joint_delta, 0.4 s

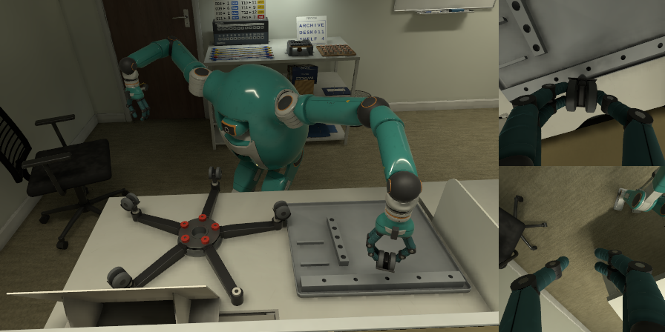R joints 114 139 -85 130 107 -86 -84, 282 -473 192, 1 0 -100, -18 98 0, 38, tips 0 -28 146, 12 27 147, -12 27 146. L joints 80 113 -78 63 -63 78 77, 359 729 146, -2 3 -100, -32 95 3, 36, tips 0 26 145, 12 -27 147, -12 -27 146. Torso joints 381. Base. Camera 1059 845 872, -63 -53 -56, -63 78 -3

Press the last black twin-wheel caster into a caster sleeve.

R500500499498500501498501t500500500i500500500m500500500 L501500502501497504506485t500462480i500532487m500531487 B500499498
